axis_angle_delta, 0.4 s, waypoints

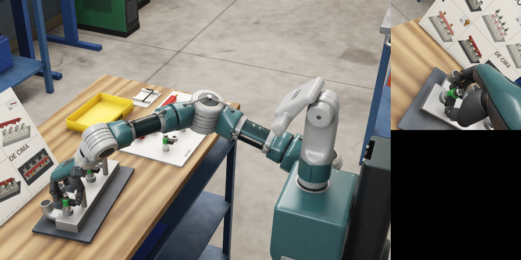R 662 117 93, -2 -1 -100, 99 12 -2, 28, tips 16 24 124, 26 69 125, 5 66 125, -10 43 56, -22 41 51. Base. Camera -80 1056 1053, 32 -78 -54, -92 -38 1

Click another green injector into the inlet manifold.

position: 0.1 0.0 0.2; rotation: -0.05 0.74 0.67 0.1; gripper: 3.6; thumb: 0.0 -0.4 0.0; index: 0.1 0.3 0.0; middle: 0.0 0.4 0.0; ring: 0.0 0.0 0.0; little: 0.0 0.0 0.0
base: 0.0 0.0 0.0
